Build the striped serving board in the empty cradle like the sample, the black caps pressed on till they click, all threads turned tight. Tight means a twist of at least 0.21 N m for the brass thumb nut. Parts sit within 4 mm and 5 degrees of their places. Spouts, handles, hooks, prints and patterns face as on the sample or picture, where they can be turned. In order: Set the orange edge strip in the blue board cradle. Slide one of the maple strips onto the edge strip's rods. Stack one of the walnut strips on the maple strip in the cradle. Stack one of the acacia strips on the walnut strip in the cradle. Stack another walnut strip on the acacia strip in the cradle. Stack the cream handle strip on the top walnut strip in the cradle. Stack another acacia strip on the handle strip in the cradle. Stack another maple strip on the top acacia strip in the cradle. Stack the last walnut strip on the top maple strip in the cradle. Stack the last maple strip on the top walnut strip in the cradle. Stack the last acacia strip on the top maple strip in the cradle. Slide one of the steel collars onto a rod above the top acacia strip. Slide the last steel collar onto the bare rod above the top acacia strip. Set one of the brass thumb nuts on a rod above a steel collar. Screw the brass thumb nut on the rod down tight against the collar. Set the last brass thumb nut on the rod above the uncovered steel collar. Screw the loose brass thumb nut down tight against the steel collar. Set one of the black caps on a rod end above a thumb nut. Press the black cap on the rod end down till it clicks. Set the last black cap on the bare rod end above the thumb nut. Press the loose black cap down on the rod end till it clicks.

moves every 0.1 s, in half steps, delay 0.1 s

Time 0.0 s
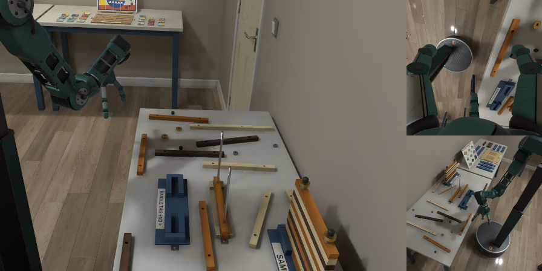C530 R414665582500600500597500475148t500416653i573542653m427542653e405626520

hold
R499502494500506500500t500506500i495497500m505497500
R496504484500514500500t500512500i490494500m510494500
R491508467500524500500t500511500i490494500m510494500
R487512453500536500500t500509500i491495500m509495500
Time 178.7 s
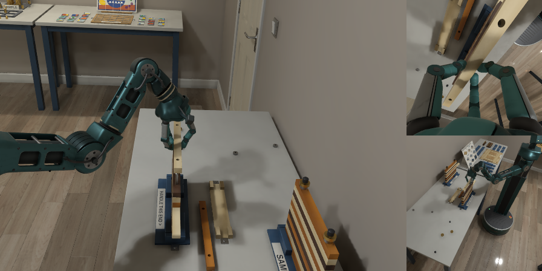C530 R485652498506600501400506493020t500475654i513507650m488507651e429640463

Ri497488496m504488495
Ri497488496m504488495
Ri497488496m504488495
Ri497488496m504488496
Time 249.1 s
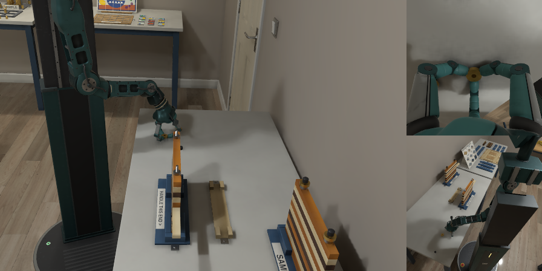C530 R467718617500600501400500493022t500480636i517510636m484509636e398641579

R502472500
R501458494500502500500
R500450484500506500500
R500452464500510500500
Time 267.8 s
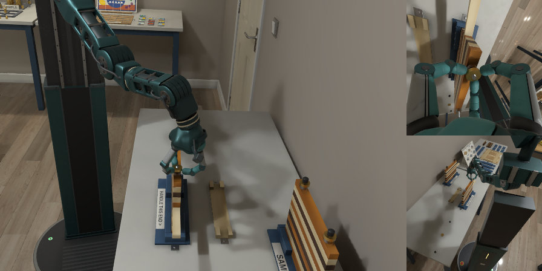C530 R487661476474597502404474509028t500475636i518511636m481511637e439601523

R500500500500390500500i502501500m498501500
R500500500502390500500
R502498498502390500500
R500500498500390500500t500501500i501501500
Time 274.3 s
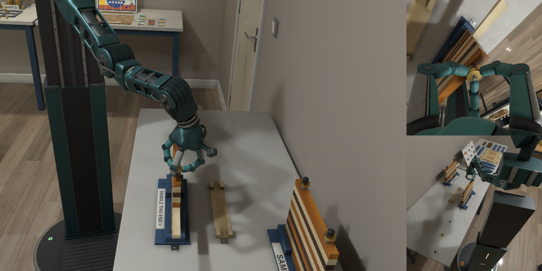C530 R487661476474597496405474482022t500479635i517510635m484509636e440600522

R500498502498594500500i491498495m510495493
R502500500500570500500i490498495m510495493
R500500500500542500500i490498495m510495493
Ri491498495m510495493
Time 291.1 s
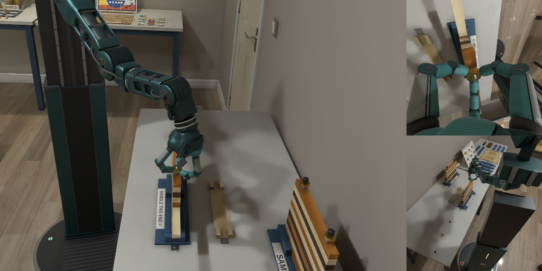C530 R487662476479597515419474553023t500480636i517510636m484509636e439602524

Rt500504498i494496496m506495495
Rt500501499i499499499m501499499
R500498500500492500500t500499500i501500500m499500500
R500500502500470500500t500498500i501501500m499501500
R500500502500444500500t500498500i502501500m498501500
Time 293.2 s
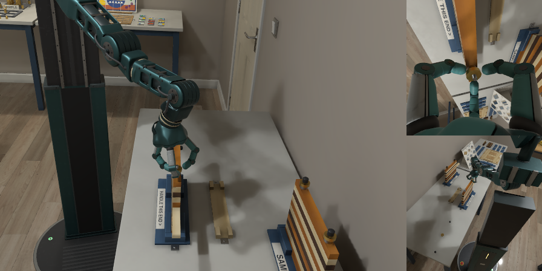C530 R489662476525597492592474470033t500475637i521512636m478513636e444590520

R500498500500386500500
R500500502500388500500
R500500502498388500500
R500502502498388500500
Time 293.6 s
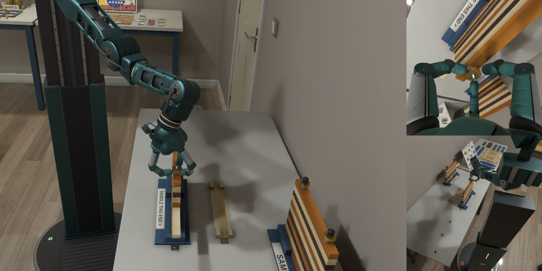C530 R489662476524596512587474541033t500475637i521512636m478513636e444594522

R500500502500386500500
R500500502500386500500
R498500500500388500500
R498500500500396500500
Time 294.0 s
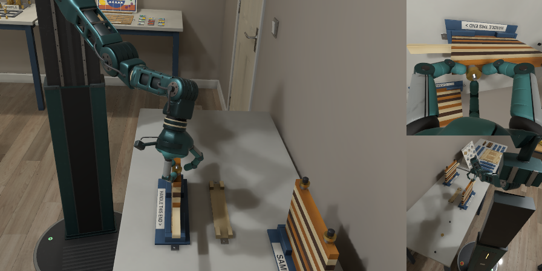C530 R489662477507597525526474593033t500475637i521512636m478513636e442599524

R498500498500416500500
R498500500500442500500
R498500500500472498500
hold
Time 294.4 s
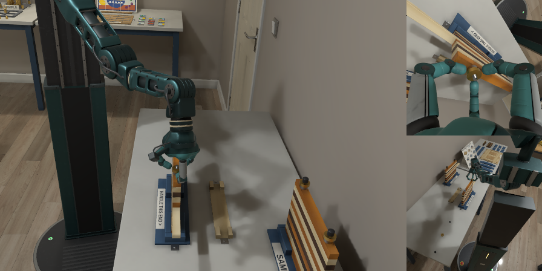C530 R488662477492597525472474592033t500475637i521512636m478513636e441601525

R500500500500500500500
R500500500
hold
Rt500504500i497498501m503498500
Rt500505500i496498501m504498500
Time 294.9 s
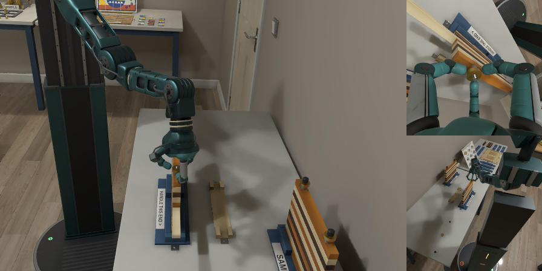C530 R488662477492597525472474592033t500475637i521512636m478513636e440602525

Rt500505500i496498500m504498500
Rt500499500i495497500m504497500
Ri499500499m504497500
Rt500500499i498499499m501499499
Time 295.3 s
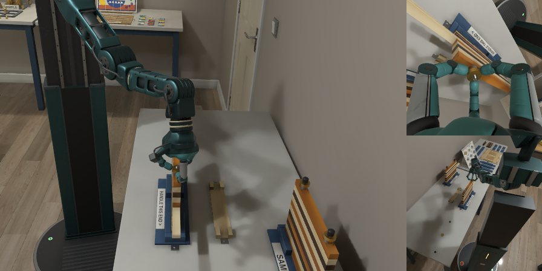C530 R488662477492597525472474592025t500478637i518510637m482510637e440602525

Rt500508496i490494493m509495494
Rt500513492i484491488m515492488
R500500500500512500500i484491488
R500498500500546500500
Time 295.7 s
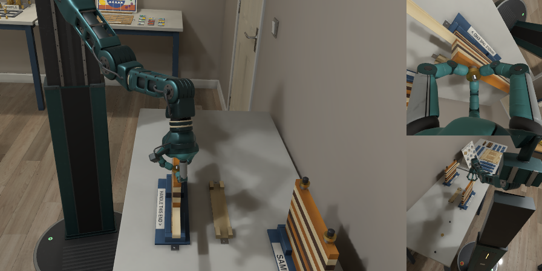C530 R488662477492597525473474593022t500480635i516509636m484509636e440602525

R500498500500578500500m515491489
R500498500500590500500t500510495
R500498500500592500500
R502498500500594500500t500510494i485492489
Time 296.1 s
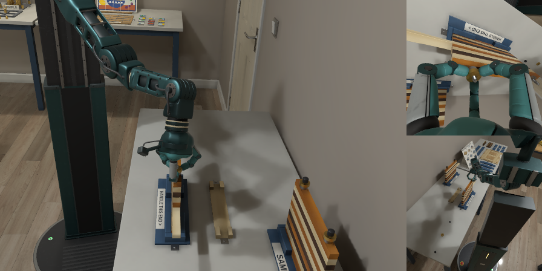C530 R488662477505597526519474595021t500480635i516509635m484509636e441600525

R502498500500594500500
R500498500500592500500t500511494i483491488m516491488
R500498500500592502500t500513492i481490486m518490485
R500498500502594500500i481490485m519489485
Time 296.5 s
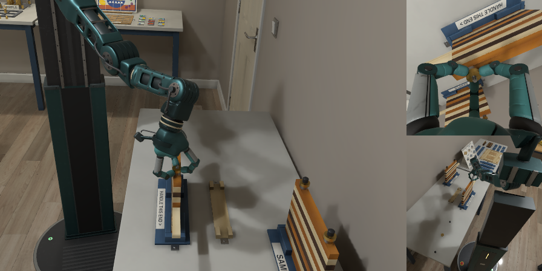C530 R489662477521597516576474560021t500480635i516509635m484509635e443597524

R500498500500590500500t500510494i485492489m515492489
R500496498500578500500t500511494i484492489m516491488
R500498498500568500500t500513492i482491486m518490485
R500498498502566500500t500515491i480490484m520489483
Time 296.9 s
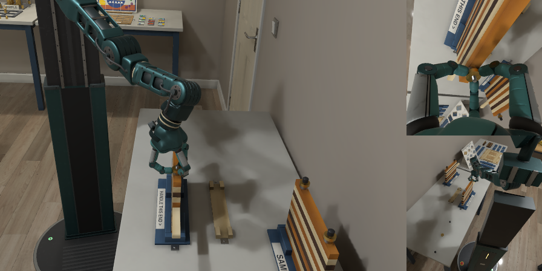C530 R489662476526597498597474495021t500480635i516509635m484509636e445592521

R500498500502566500500i480490484m520489483
R498498500500566498500i480490484m520489483
R498498500500560498500i480490484m520489483
R498496500500544500500i480490484m520489483
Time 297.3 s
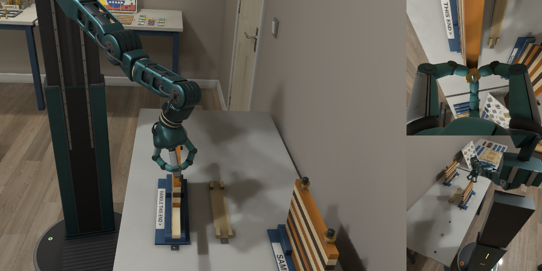C530 R489662476523597488586474455020t500480635i515509635m484509635e445590520

R500498500500528500500i480490484m520489483
R502498500500522498500i480490484m520489483
R500498500500522498500i480490484m520489483
R500498500500522498500i480490484m520489483
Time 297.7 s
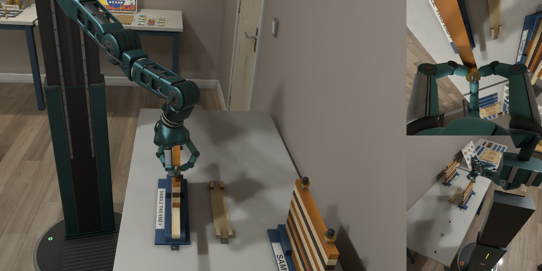C530 R489662475518597483571475435020t500480635i515509635m484509635e445588519

R500498502500528500500i480490484m520489483
R500498502500544500500i480490484m520489483
R502498502500558498500i480491484
R502498502498564498500i480491484
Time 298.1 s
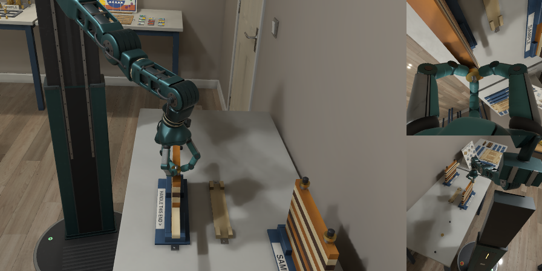C530 R488662475514597479554475420020t500480635i515509635m484509635e445588519

R500498502498560500500i480491484m520489483
R500498502500544500500i480491484m520489483
R500498502500530498500i480491484
R500498502498524498500i480491484m520489483
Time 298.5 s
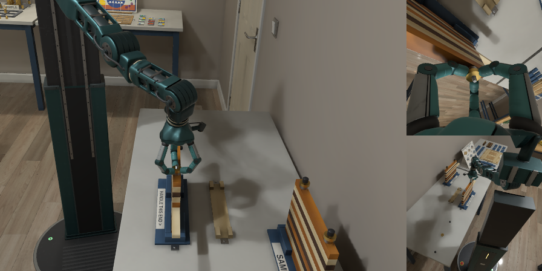C530 R488662475503597475515475404020t500480635i515509635m485509635e443590519

R500498502498522498500i480491484
R500498502500496500500i480491484
Ri479491484
Ri479491484
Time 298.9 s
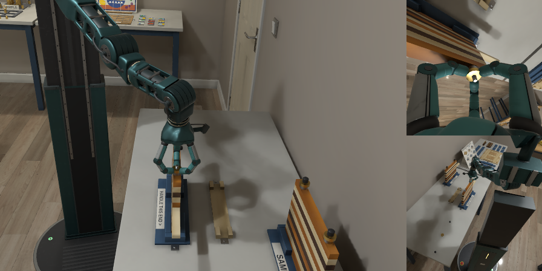C530 R488662475502597475509475404020t500480635i515509635m485509635e443590519

Ri479491484
Ri479491484
R500498504498504498500i479491484
R502498504498516498500i479491484
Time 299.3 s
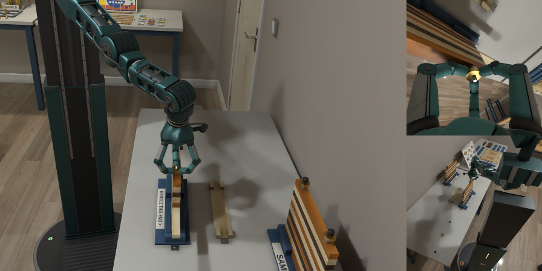C530 R488662475502597475511475404020t500480635i515509635m485509635e443589519

R503498506496532498500i479491484
R502498504496552498500i479491484
R502498504498566498500i478491483
R502498500498560500500t500512492i477490482m520489481
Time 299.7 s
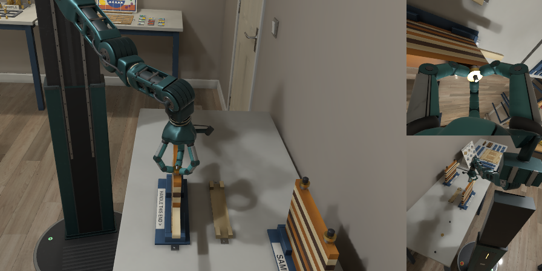C530 R488662476496597474483474405020t500482634i517510636m485509636e442594521

R500496498498544500500t500511493i477490482m521489481
R500498500500524498500t500510495i479491483m523488481
R498496502500510498500i479492483m523488480
Ri480493484m524488480
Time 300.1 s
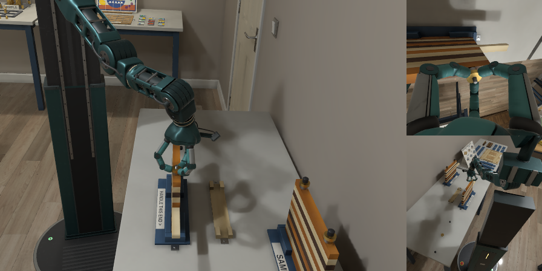C530 R488662475489597477459474413019t500483633i514508635m482511637e441596521

R498498502i480493483m524487479
R500498502t500509495i479493483m524487479
Rt500509496i479493483m524487479
Rt500507497i484494488m519490485
Rt500502499i494498497m508496496
